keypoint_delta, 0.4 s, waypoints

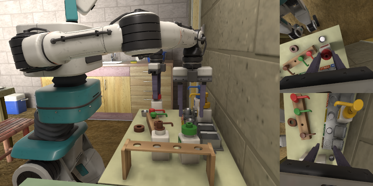R 177 244 697, 0 100 0, 98 0 -19, 60. L 78 248 999, 0 100 0, 33 0 94, 46. Base. Camera 359, -1 23 97, 100 3 0

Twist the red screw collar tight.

R490481461504499454493500549 L500505500532500453468500546 B500500500
